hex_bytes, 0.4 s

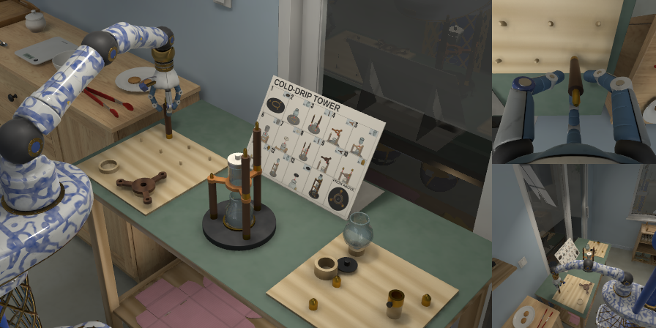R -276 1134 1952, -2 100 0, -28 -1 96, 36, tips 0 -26 146, 22 13 146, -22 13 146. Base. Camera 1256, -1 57 82, 100 1 0

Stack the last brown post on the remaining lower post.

7FA7FE8C4800800800CF98008288007CB7E68018367E4801800800800
